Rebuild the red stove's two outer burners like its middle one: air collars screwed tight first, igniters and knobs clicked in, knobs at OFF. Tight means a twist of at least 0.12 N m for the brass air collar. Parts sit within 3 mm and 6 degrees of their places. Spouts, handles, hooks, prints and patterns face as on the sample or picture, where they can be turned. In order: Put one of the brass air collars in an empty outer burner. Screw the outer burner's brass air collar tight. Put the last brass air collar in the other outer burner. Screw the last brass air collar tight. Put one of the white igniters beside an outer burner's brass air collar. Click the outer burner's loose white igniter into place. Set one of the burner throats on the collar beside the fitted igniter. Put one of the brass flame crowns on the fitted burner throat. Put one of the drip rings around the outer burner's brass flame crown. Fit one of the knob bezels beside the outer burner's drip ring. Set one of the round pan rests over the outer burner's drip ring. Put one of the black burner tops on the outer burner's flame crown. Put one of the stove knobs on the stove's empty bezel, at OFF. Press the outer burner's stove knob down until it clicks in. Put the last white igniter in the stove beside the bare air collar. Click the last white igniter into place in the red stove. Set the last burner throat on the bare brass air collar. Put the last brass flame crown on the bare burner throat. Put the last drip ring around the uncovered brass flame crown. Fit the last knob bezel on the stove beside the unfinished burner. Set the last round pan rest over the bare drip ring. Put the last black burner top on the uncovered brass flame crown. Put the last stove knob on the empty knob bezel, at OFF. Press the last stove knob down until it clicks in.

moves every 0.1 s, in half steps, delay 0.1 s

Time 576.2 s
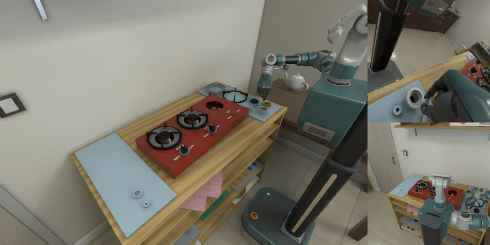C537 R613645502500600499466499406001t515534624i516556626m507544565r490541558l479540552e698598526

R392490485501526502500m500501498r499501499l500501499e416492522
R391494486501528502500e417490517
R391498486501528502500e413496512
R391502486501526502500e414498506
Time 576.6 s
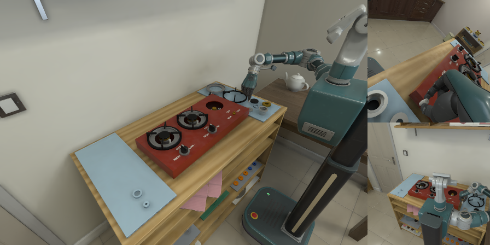C537 R589643500501600499448499414001t515534624i516556626m507545563r490542556l478541551e678597531

R392506485501526502500e413498502
R392508485501528502500e414498496
R395510485501526502500e417494491
R402512488501522502500
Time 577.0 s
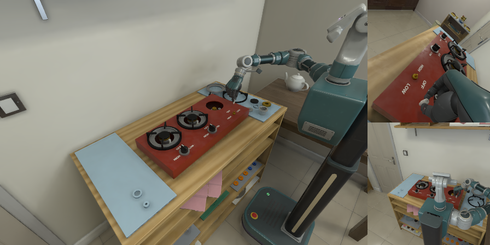C537 R565643497501600499432500426001t515534624i516556626m507545562r490542556l478541551e659596532

R424512490501516502500
R451514492
R476512496501502502500
R492504499
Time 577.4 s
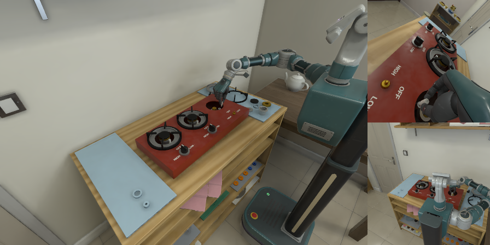C537 R548646495500600499424500435001t515534624i516556626m507545562r490542556l478541551e644596529

R499500498
hold
hold
R500502497
R499504498
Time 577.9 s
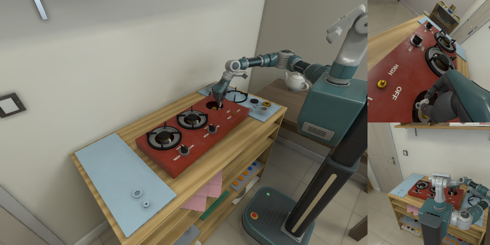C537 R547647496500600499424499435001t515534624i516556626m507545562r490542556l478541551e643596529

R499506498
R499508498
R499510498
R499510498
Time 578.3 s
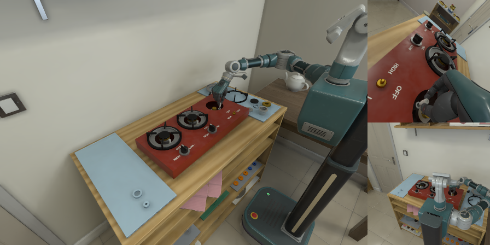C537 R547648496500600499424499435001t515534624i516556626m507545562r490542556l478541551e643597529

R500510497
R500508497
R500508497
R500510497
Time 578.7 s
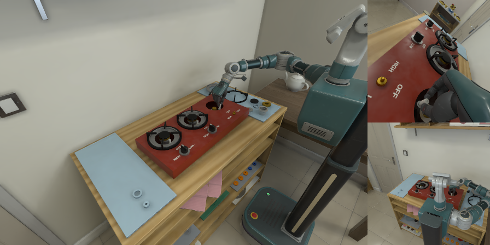C537 R547650496500600499424499435001t515534624i516556626m507545562r490542556l478541551e643598529

R500510497
R500508497
R500506497
hold
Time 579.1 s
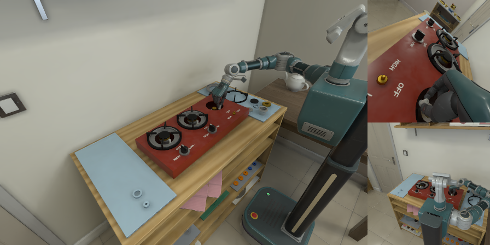C537 R547652496500600499424499435001t515534624i516556626m507545562r490542556l478541551e643599529

hold
R500500497499500498500t501504499i501496499
Rt501500500i500499500
Rt500499500i500501500
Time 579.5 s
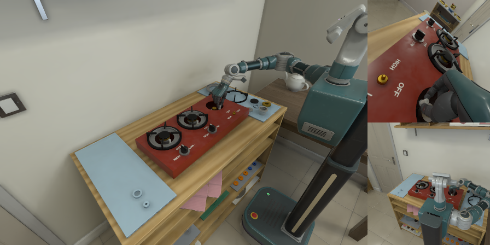C537 R547653496500600499424499435001t515534624i516556626m507545562r490542556l478541551e643600529

Rt500498500i500502500
Rt500498500i500502500
Rt500497500i500503500
Rt500496500i499506500m500499504r500500503l500499503
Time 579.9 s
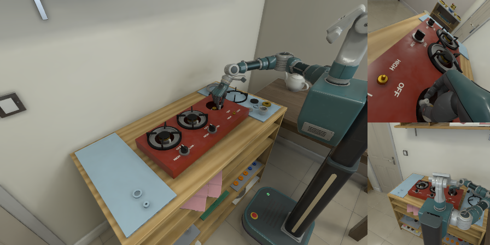C537 R547653496501600499424499435004t515532624i516558626m507545562r490542556l478541551e643600528

Rt500498500r500499504
Rm500499508r501497505l501498506
Rt500501500m500500505r500499505l501499504
R500494497500500503500r500500504
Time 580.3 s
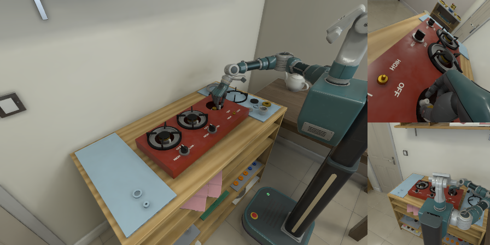C537 R547653496501600499424499435010t515529624i515564626m507544567r490541560l478540554e643600528

R500484497498500504500m500500502r500501503l500500502
R503478498496500505500m500500502r500500502
R504476499496500508500r500500502l500500502
R502484499498500507500m499500502
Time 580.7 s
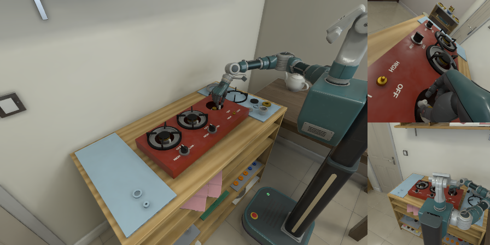C537 R547650496498600497424497435009t515530624i515564626m507544571r490540565l478539558e644600529

Rm499500502e503496500
R500498497498500501500
Rm500500501
Rm500500501
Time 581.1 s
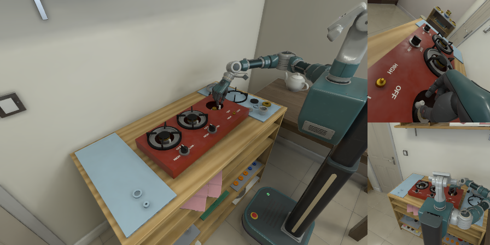C537 R547648496495600496424493435009t515530624i515564626m506543573r490540566l478539559e646599529

hold
Rt500503500i500495500
Rt500505500i500493500
Rt500505500i501493499
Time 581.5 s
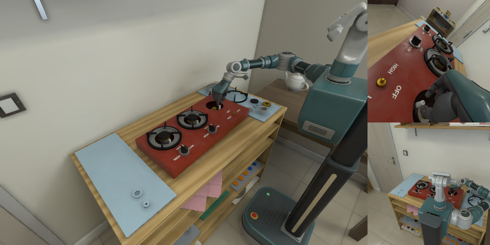C537 R547648496494600495424493435006t515531624i515562626m506543574r490540566l478539559e646599529

Rt500505500i501492499
Rt500504500i501494500
Rt500504500
Rt500505500i500496500
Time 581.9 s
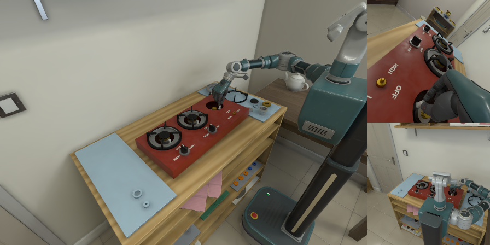C537 R547648496494600495424493435000t515537624i516554626m506543574r490540566l478539559e646599529

Rt500505500
Rt500502499i500497499
R498504497t500505498i501493498m500500499r500500499
R498508497i501494498m500500497r500500497l501500498
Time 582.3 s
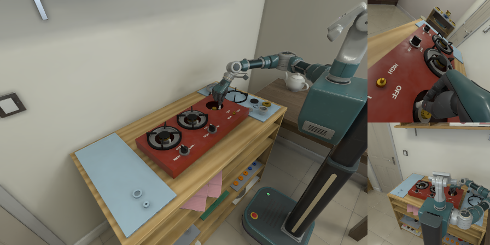C537 R547648496494600495424493435000t515540625i516552626m506543574r490540566l478539559e646599529

R500510497
R500510497m500500497r500500497l501500497
R500510497t501505499
R500512497t501508498i501495498
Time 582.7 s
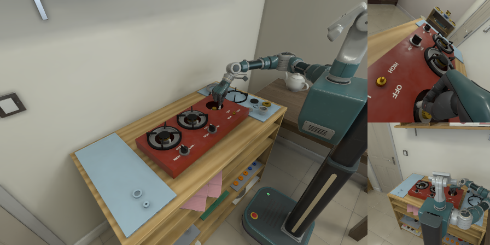C537 R547650496494600495424493435000t514539624i517549625m506544571r490540562l479540557e646600529

R500512497
Rt501507498i501496499
Ri500497499
Rr500500501l500500501
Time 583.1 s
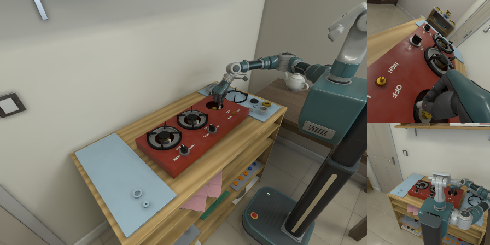C537 R547650496494600495424492435000t514540624i517550625m506544570r490540562l479539556e646600529

Rt501511497i501491497m500500499r500501499l500501500
R500516497t501510497i501492497m500500497r500501498l500501498
R500520497500500497500t501509497
R503522498t502507498i501495498
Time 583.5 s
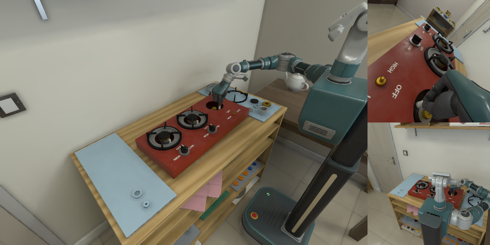C537 R547650496494600495424492435000t514540624i517550625m506544568r490541561l479540555e646601529

R503524498t502505499i501497499m500500501r500500501l500499501
Rt502506499i501496499m500500503r500500502l500499502
hold
R502526496t501505499i500496499m500500502r500500502l501500502
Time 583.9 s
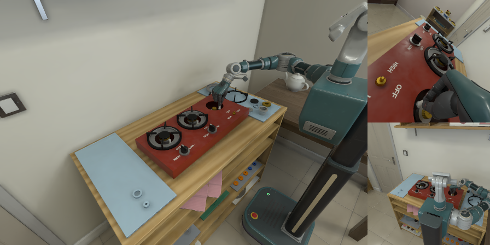C537 R547650496494600495424493435000t514541624i517551625m506543569r490541562l478540556e645601529

Rt502511496i502489496m500500499r500500499l501500499
Rm500500497r500500497l501501498
R502530496t502510497i501490497
R503534498t501506499i499494498m500501498r500501498l500501498
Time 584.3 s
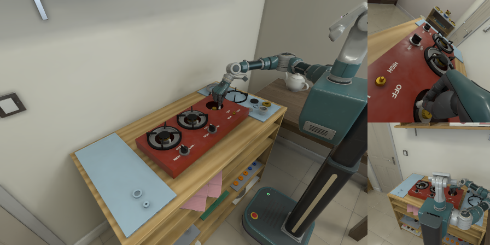C537 R547650496494600495424493435000t514541624i518550625m506544568r490541561l479540555e645601529

Rt502510497i501490496
Rt503512496i502487495m500501498r499501498l500500499
Rm500500497l500501498
hold
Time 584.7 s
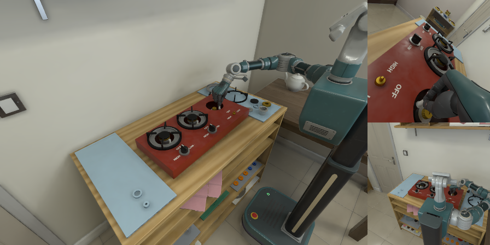C537 R547650496494600495424492435000t513543624i516552626m506545566r490542559l479541553e645601529

Rm500500498r500501498l500501498
R503538498
R503542498499498496500
hold
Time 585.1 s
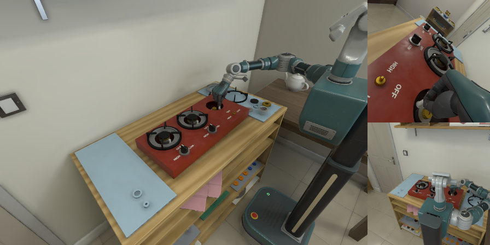C537 R547650496493600495424492435000t513543624i516552626m506545564r490543557l478542551e645601529

hold
R504546495501500494500
R504550495502500493500
hold
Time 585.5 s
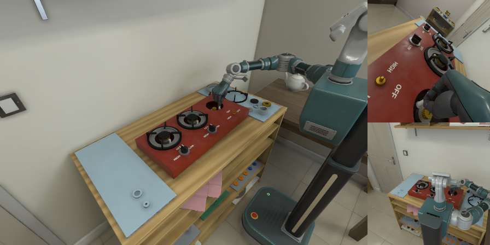C537 R547650496494600495424492435000t513543624i516552626m506545564r490543556l478542551e645601529

R503550498499498493500
hold
hold
R500522497t503510497i502487495m500500499
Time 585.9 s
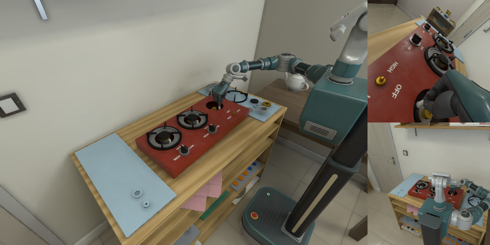C537 R547650496494600495424493435000t513543624i516552626m506545564r490543556l478542551e644601529

R499498498t503504498i501493497m500500502r500499501l500499501
R499492498504500495500t503494500i500504499m500500506r500497504l501499502e494484499
R502494496505500496500t502487500i499514500m500497509r500498508l501498507e492482499
R505494494505500496500m500499505r500499507
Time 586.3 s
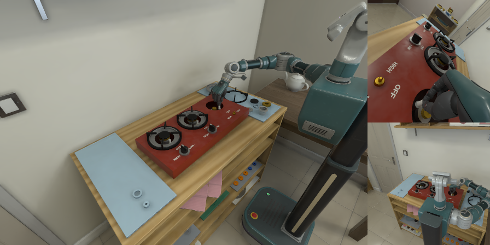C537 R546649497498600497424496435000t514539624i517553625m506544567r490541559l478541553e643600529

R505494494505500494500t500491501m500500502r500500505
Ri499504500m500500502l500499502
R502498496503500498500m500500502r500500502
Rm500500502r500500501l500500501
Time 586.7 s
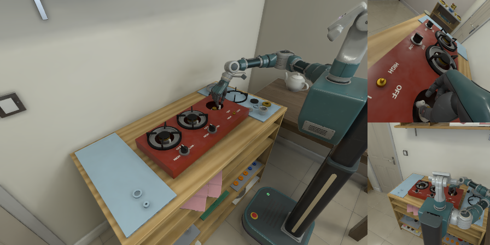C537 R547648496501600499424501435010t515528625i515565625m506543572r490540565l479539559e642597528

R500500497m500501502l500500501
hold
Rm500500501
hold
R500504497
R502510496501500502500
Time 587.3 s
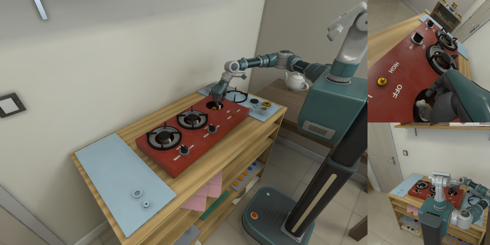C537 R547648496502600500424501435011t515528625i515566625m506543575r490540566l479539560e642597528

R502512496500500503500
R502512496500500503500
R500512497
R500512497501500502500
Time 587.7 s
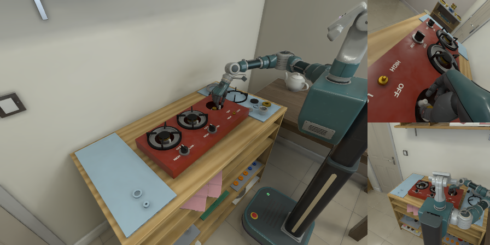C537 R547651496500600500424500435011t515528625i515566625m506543575r490540566l479539560e643598529

hold
R500502497
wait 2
Rt500506500i500495500
hold
